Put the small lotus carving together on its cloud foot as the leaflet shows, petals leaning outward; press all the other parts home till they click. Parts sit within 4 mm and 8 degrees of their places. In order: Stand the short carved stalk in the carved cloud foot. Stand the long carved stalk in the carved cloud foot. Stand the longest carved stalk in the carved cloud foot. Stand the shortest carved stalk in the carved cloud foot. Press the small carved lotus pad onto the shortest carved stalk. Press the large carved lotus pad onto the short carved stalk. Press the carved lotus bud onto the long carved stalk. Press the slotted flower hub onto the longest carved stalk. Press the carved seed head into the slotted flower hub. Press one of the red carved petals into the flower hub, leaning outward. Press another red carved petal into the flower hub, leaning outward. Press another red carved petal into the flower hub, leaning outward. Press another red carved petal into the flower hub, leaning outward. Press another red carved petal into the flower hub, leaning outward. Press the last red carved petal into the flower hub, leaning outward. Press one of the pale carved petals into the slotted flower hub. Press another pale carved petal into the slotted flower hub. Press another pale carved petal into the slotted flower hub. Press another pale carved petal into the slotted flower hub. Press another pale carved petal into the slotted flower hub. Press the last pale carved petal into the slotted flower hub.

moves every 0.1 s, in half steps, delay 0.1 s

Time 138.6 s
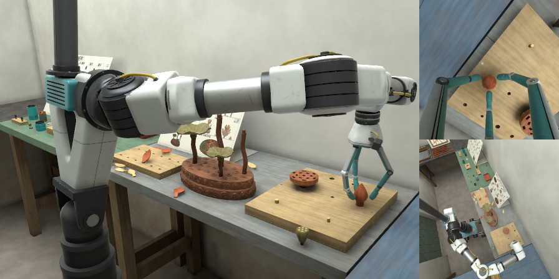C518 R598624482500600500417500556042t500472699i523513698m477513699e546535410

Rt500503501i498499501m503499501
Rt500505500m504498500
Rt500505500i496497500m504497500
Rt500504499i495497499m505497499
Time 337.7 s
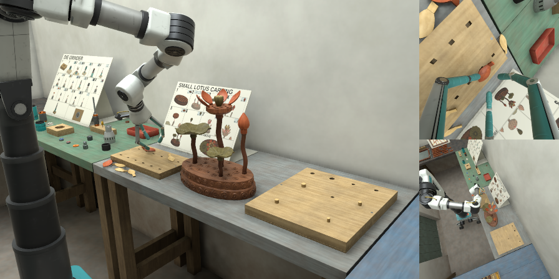C518 R437624618513585551545449574048t500470700i526515699m474515700e475515521

R497476503492532524500
R497482506486550535500
R495490507480566543500
R494494508477576546500
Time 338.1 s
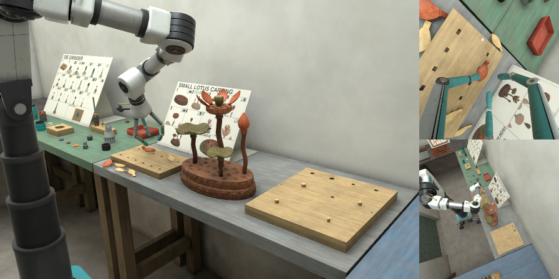C518 R437621618510589544564460566048t500470700i526515699m474515700e476515521

R494496508474582546500
R494498508474584543500
R494500508471586540500
R495500510470586536500
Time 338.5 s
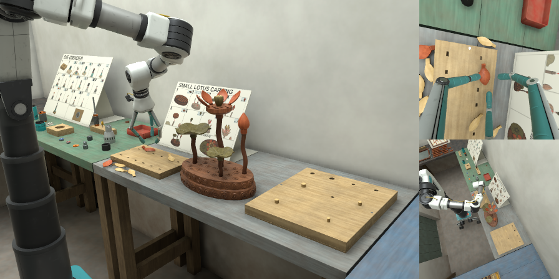C518 R436621618503596528594488532048t500470700i526515699m474515700e473518524

R494502508469586531500
R495504507469582526500
R495506507471572519500
R497510506478554512500
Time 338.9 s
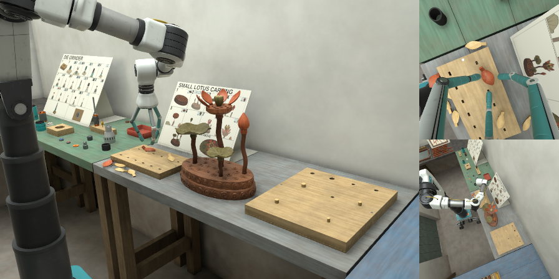C518 R435622618495599511599507485048t500470700i526515699m474515700e469522530

R496510504484536506500
R496508501
hold
hold
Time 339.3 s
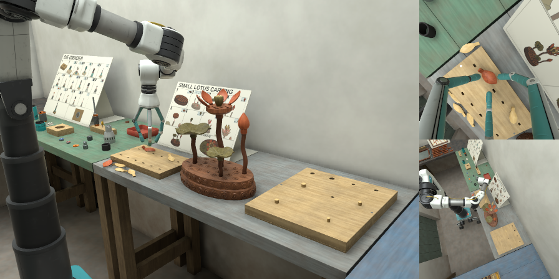C518 R435624618492600503593509465048t500470700i526515699m474515700e465524535

hold
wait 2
R496498501500506500500
R494500503500512500500
R493508504500518500500
